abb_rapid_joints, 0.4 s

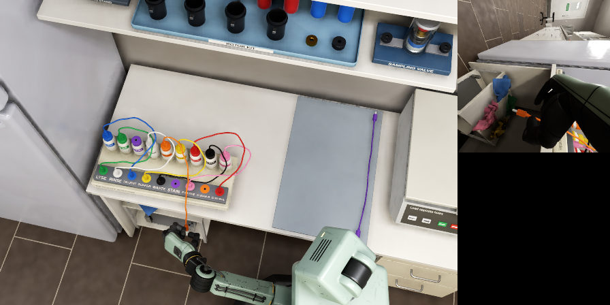R joints -82 -5 108 -50 -63 -8, 326 430 699, 79 -14 -60, 21 98 4, 18, tips 22 31 129, 23 83 131, 8 52 90, -13 48 80. Torso joints 499. Base. Camera -177 210 2530, 41 4 -91, 6 -100 -2
MoveAbsJ [-81.5,-4.8,108.1,-49.8,-62.6,-7.7], vmax, fine, tool0;
g_MoveTo 17.7;
Set_thumb [22.3,30.7,128.7];
Set_index [22.9,82.5,130.7];
Set_middle [7.9,52.5,89.8];
Set_ring [-13.3,48.2,79.9];
Set_torso [499.2];
Set_base [0.0,0.0,0.0];

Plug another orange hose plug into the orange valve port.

MoveAbsJ [-81.9,-4.5,100.5,-58.2,-57.9,-5.4], vmax, fine, tool0;
g_MoveTo 17.8;
Set_thumb [22.4,30.5,128.7];
Set_index [22.6,82.0,130.5];
Set_middle [8.0,52.1,89.7];
Set_ring [-13.3,48.3,80.3];
